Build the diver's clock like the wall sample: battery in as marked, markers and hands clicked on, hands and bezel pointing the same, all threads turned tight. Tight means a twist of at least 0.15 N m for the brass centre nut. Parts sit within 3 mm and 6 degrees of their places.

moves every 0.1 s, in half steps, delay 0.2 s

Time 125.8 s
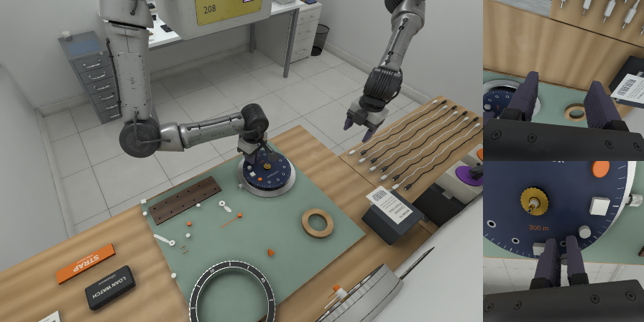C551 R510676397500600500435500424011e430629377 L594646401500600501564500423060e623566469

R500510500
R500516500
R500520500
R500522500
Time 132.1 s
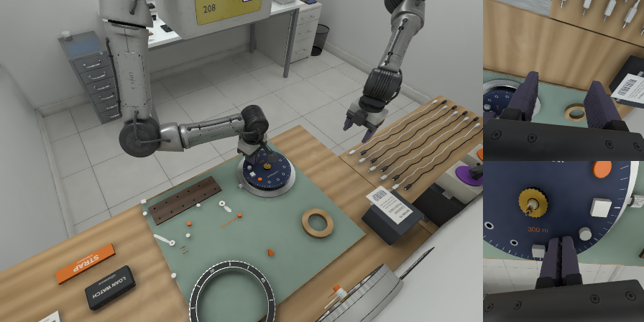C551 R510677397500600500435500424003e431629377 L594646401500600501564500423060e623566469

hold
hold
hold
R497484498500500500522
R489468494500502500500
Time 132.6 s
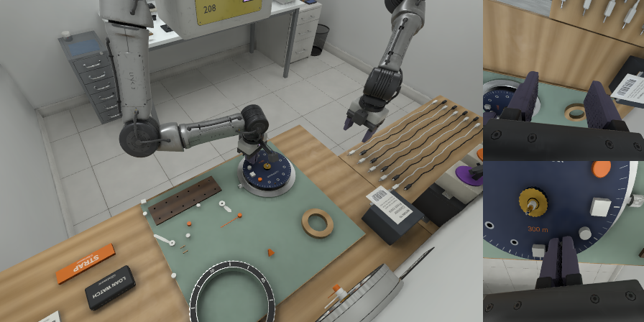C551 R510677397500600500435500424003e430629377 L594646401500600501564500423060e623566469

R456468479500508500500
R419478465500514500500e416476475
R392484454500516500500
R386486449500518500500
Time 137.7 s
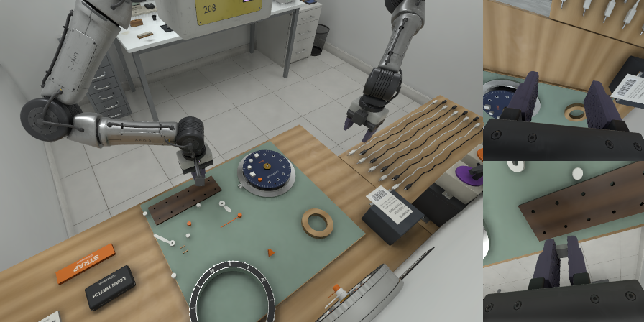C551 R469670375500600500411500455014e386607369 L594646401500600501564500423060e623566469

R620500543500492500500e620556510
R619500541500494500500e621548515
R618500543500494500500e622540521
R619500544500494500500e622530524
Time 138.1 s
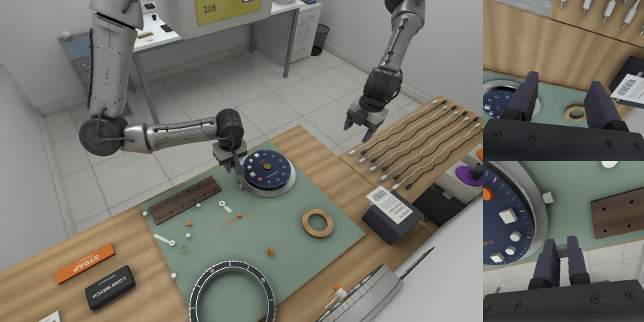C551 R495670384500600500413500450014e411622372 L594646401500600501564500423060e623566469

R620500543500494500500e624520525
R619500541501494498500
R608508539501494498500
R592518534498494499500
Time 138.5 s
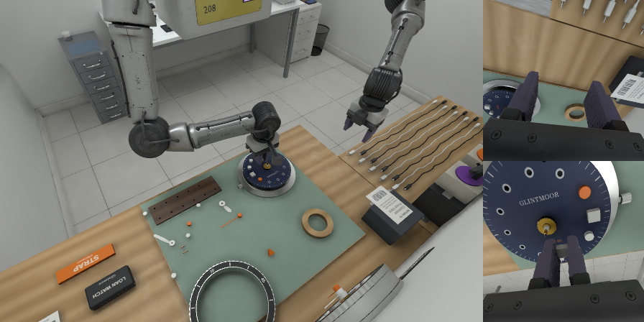C551 R520670393499600500415499447014e437629377 L594646401500600501564500423060e623566469

R554528521
R521532506
R498526499
hold
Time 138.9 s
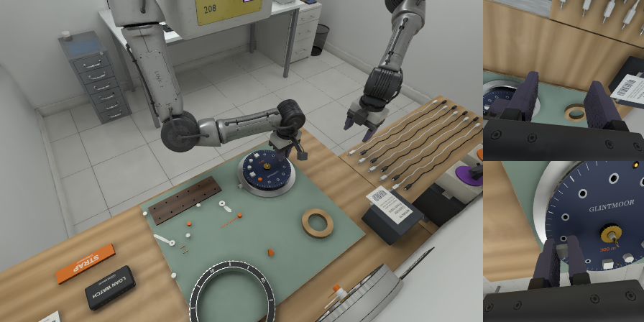C551 R537674399500600500417499444014e456629383 L594646401500600501564500423060e623566469

hold
hold
hold
R500500500
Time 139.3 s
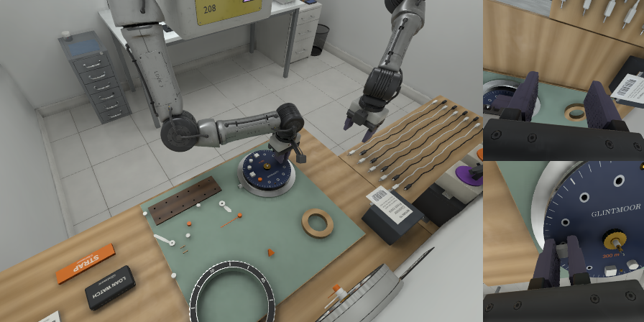C551 R536677399500600500417500444014e456630384 L594646401500600501564500423060e623566469

R500502500
R500506500503500500500
R499508502
R500508500
R500506500
R500504500
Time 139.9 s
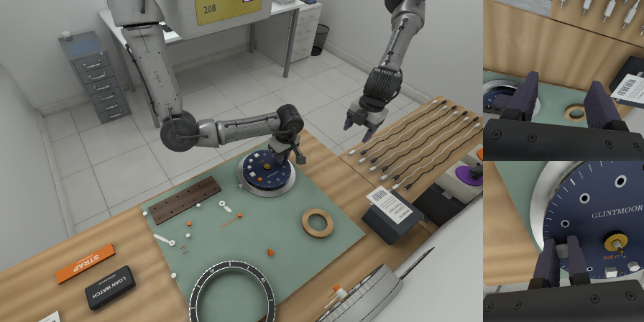C551 R536678399500600501417500444014e456630384 L594646401500600501564500423060e623566469

R500504500
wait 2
R500510500498498499500
R500516500
R500522500
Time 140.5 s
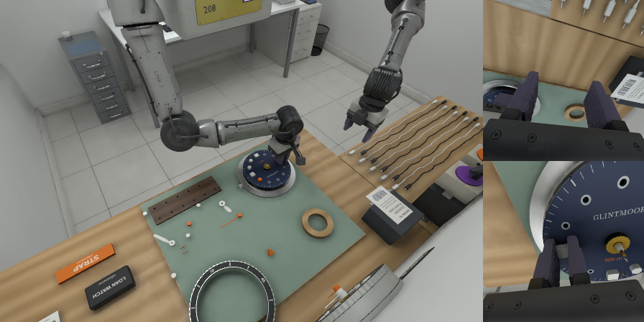C551 R536679399500600501417500444014e456630384 L594646401500600501564500423060e623566469

R498528499499500502500
hold
R498524499
R498514499
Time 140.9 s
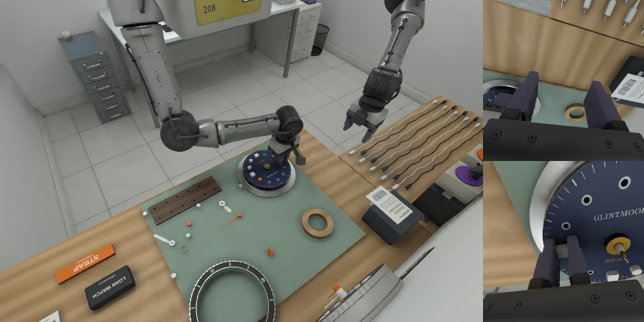C551 R536679399500600500418500443014e456630384 L594646401500600501564500423060e623566469

R498504499500500500510
R498500499500500500506
hold
R500500500
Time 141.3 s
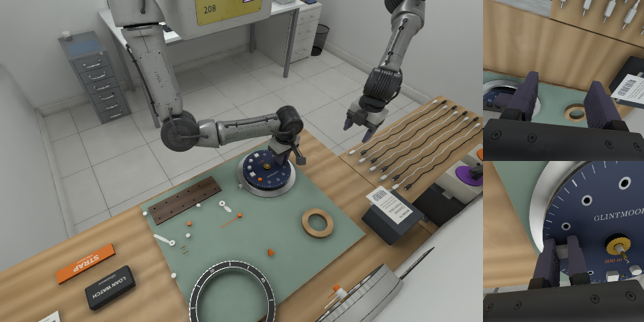C551 R536679399500600500418500443014e456630384 L594646401500600501564500423060e623566469

hold
hold
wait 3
R500482500500500500503e502496491
R497462498e499494484
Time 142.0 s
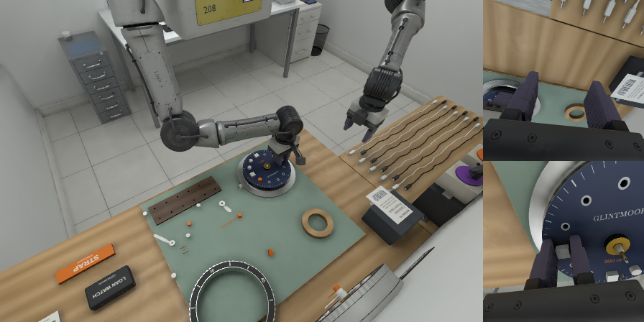C551 R536679399500600500418500443020e456630384 L594646401500600501564500423060e623566469

R481450478500496500500
R457450458500492500500
R429466435500486500500
R411486419500484500500
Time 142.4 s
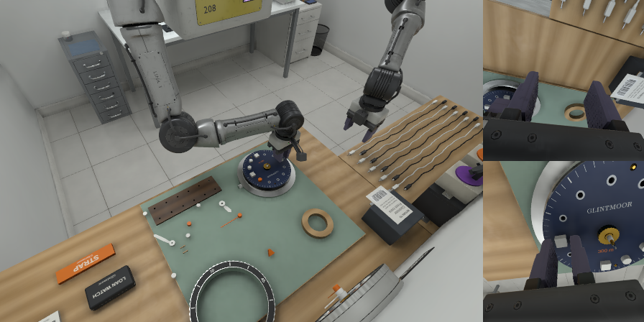C551 R535672398500600500418500442021e455629381 L594646401500600501564500423060e623566469

R404500411500482500500
R403502410500480500500e400462440
R404502411499480502500e400454443
R404500408499482502500
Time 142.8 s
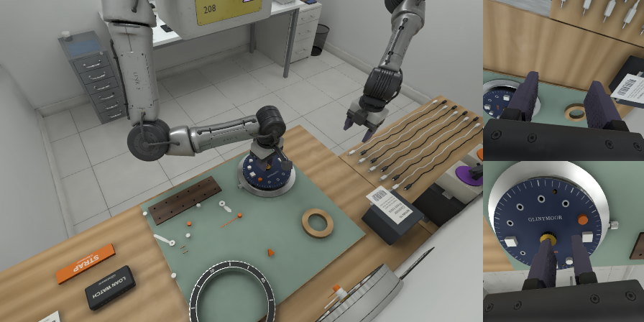C551 R518668382501600500425500433023e437625369 L594646401500600500564500423060e623566469

R404500411502482501500
R404500411502482501500
R403500410500482500500
R403500410500482500500
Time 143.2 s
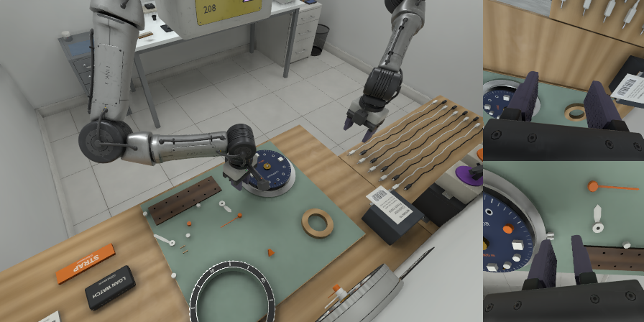C551 R497668363500600500436500423023e416615359 L594646401500600500564500423060e623566469

R404502411500480500500
R406504412500482500500
R414514421500484500500
R428526433500486500500
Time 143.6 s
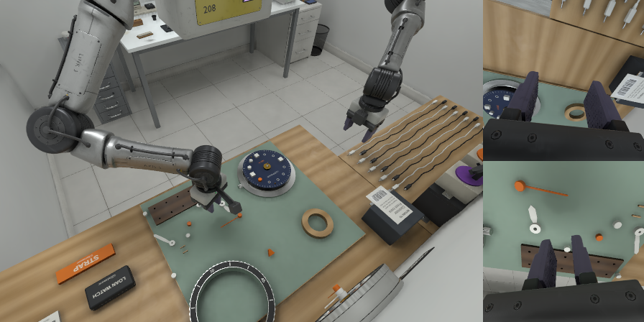C551 R477668343500600500447500415023e398602354 L594646401500600500564500423060e623566469

R457536460
R485540486
R502528501500498500500
hold
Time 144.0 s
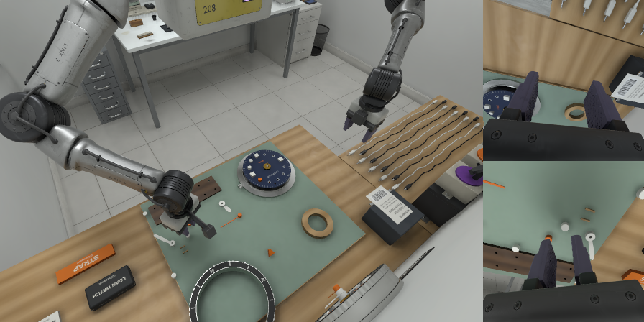C551 R462673329500600500455500411023e390595353 L594646401500600500564500423060e623566469

hold
hold
R500516500
R500530500497500500500
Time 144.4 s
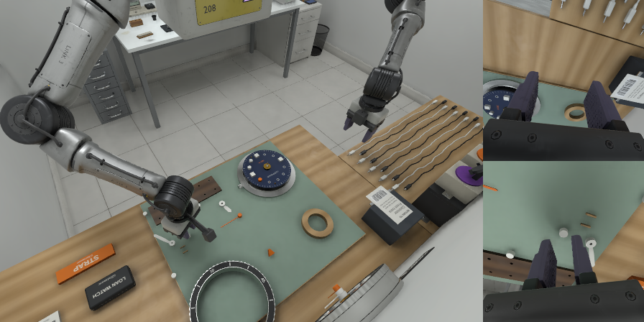C551 R462676329500600500456500410023e391597354 L594646401500600501564500423060e623566469

R500536500
R500534500
R500530500e512510501
R499526502e510506500
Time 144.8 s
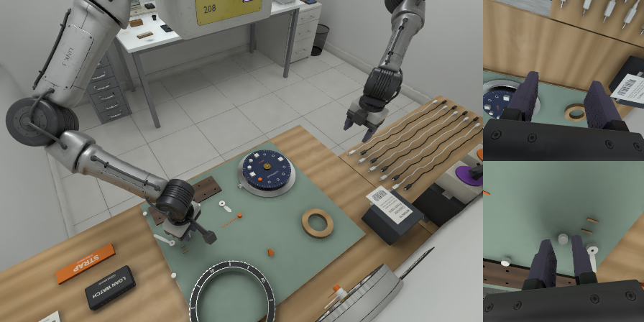C551 R462681329500600499456499410023e393599355 L594646401500600501564500423060e623566469

R500514500
hold
R500500500
R500500500500500500477
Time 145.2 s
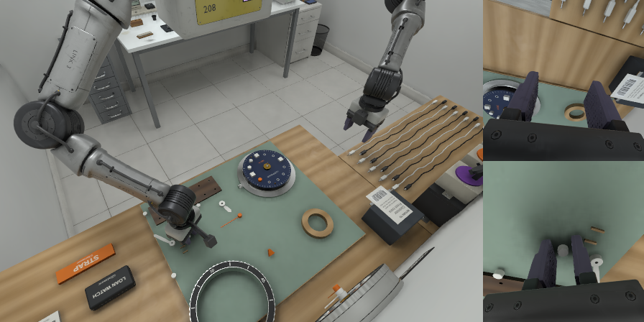C551 R462687329500600499456499410023e395601355 L594646401500600501564500423060e623566469

hold
hold
hold
hold
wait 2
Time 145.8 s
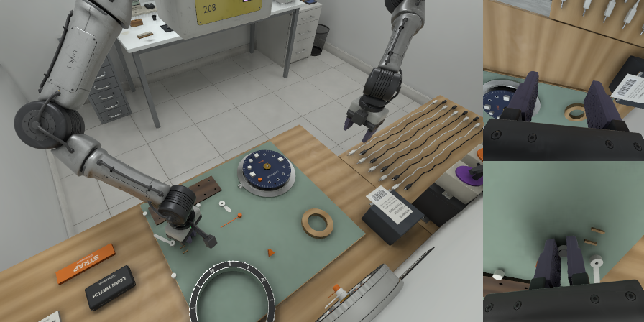C551 R462687329500600499456499410012e395601355 L594646401500600501564500423060e623566469

hold
R502484501
R505470506
R521462526500496500500
R540464553500490500500
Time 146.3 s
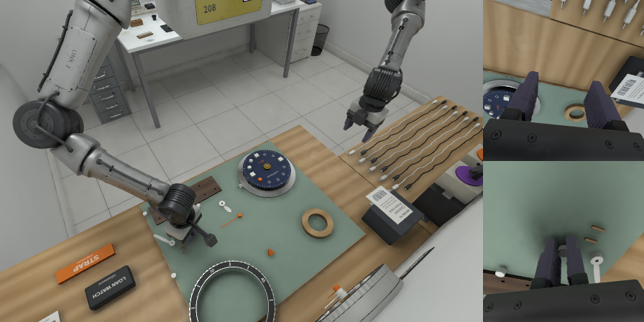C551 R462684330500600499456499410011e395600355 L594646401500600501564500423060e623566469

R559464574500484500500
R568466586502482501500
R573472589502482501500
R573482592500482500500
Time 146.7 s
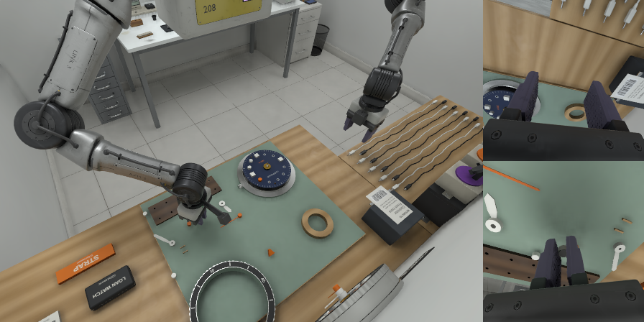C551 R471677342500600499464499407011e395601355 L594646401500600501564500423060e623566469

R573490592500482500500
R573496592502482501500
R575500593503482500500
R575502593501482498500e576542519
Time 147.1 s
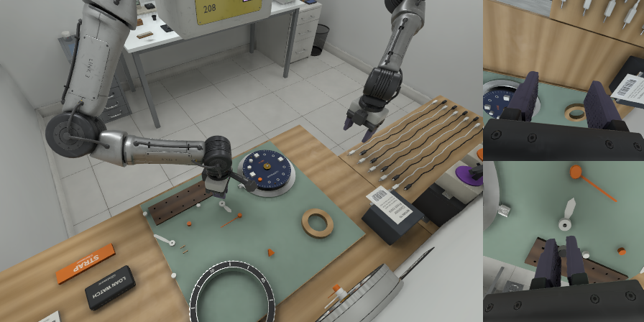C551 R487673361500600499476499403011e405609357 L594646401500600501564500423060e623566469

R573502592500482500500
R573502592500482500500
R573506592500482500500
R572512591500482500500
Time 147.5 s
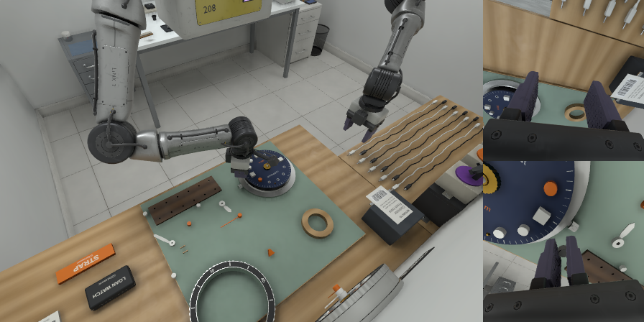C551 R502673381500600500490500401011e421618361 L594646401500600501564500423060e623566469

R566512582500482500500
R558512573500486500500
R542510554501490498500
R526508535501492498500
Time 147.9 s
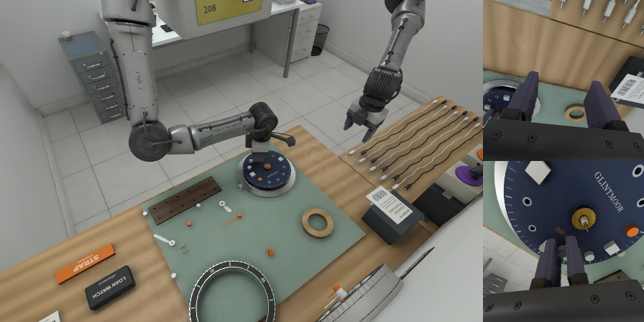C551 R517675400500600499503499400011e439625370 L594646401500600501564500423060e623566469

R511504516
R504500505
hold
hold
